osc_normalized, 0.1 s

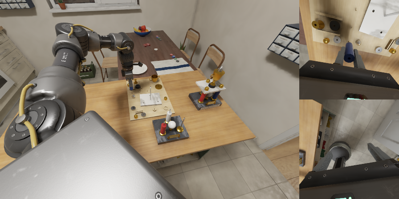R 527 -351 265, 0 0 -100, 0 -100 0, 110. L 500 565 110, 1 -1 -100, -62 -79 0, 25. Base. Head 41 48. Camera 110 52 639, 51 44 -74, 65 -76 0

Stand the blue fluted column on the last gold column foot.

[0.000, 0.000, 0.000, 0.000, 0.000, 0.000, -1.00, -0.008, -0.112, 0.072, 0.005, 0.001, 0.000, 0.65, 0.000, 0.000, 0.000, 0.000, 0.000]
